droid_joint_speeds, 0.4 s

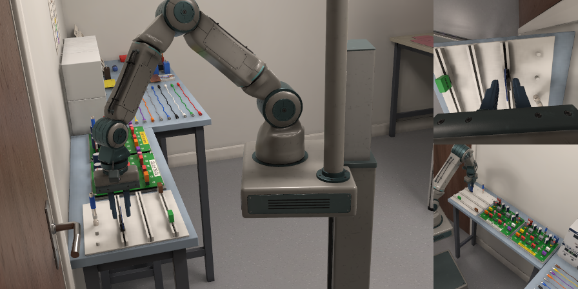R joints -11 40 25 107 -26 38 -57, 486 250 69, 0 0 -100, 95 32 0, 24. Torso joints 574. Base. Camera 104 1454 725, 9 -93 -36, -100 -7 -6

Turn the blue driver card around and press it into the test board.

[0.00, 0.00, 0.00, 0.00, 0.00, -0.01, 0.00, 1.00, 0.000, 0.000, 0.000, 0.000]
